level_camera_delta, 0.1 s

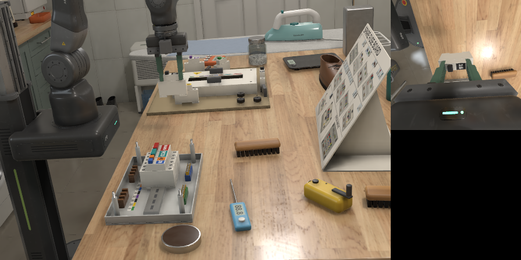R -110 418 1433, 0 100 1, 100 0 -8, 44. Base. Camera 1460, -4 38 92, 100 10 0

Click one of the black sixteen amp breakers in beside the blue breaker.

R494500444499500500490 B500500500
